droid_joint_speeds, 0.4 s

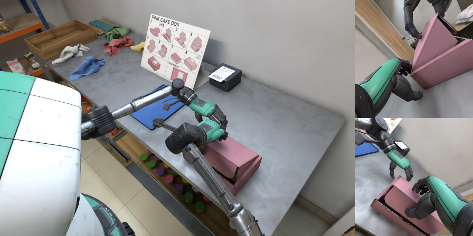R joints 61 19 -63 117 15 -96 62, 488 35 928, 18 2 -98, 98 12 18, 55, tips 15 10 124, 21 80 126, 4 81 125, -12 81 121, -28 83 109. L joints 61 27 -44 53 113 -73 -84, 605 106 841, 4 -46 -89, -8 88 -46, 62, tips 15 -8 125, 21 -86 125, 4 -86 125, -13 -86 122, -27 -88 110. Torso joints 224. Base. Camera 136 -258 1510, 45 55 -71, 70 -70 -10

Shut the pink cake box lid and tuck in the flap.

[-0.08, 0.05, -0.08, 0.02, -0.16, 0.10, 0.07, 0.58, -0.001, 0.009, -0.001, 0.000, 0.000, 0.000, 0.000, 0.000, 0.000, 0.000, 0.000, 0.000, 0.000, 0.000, 0.000, 0.00, 0.00, 0.00, 0.00, 0.00, 0.00, 0.00, 0.35, 0.000, 0.000, 0.000, 0.000, 0.000, 0.000, 0.000, 0.000, 0.000, 0.000, 0.000, 0.000, 0.000, 0.000, 0.000, 0.000, 0.000, 0.000, 0.000]
